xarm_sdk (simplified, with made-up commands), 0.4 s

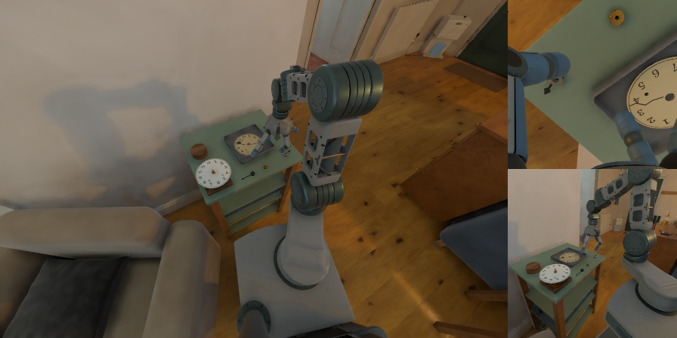R 522 -38 116, 0 1 -100, 90 44 0, 68, tips 0 -40 157, 124 0 138, 0 47 158, -124 0 138. Base. Camera 10 150 713, 55 -10 -83, -17 -98 0
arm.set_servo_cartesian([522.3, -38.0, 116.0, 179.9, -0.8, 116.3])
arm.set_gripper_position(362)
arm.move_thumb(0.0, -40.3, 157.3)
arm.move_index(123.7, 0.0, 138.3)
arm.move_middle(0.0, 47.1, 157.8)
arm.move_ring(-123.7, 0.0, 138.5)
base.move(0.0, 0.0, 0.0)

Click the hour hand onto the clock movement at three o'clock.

arm.set_servo_cartesian([539.3, -103.4, 74.7, 179.7, -0.4, 106.6])
arm.set_gripper_position(204)
arm.move_thumb(0.0, -28.3, 157.3)
arm.move_index(123.0, 0.0, 139.0)
arm.move_middle(0.0, 27.6, 157.8)
arm.move_ring(-123.4, 0.0, 138.4)
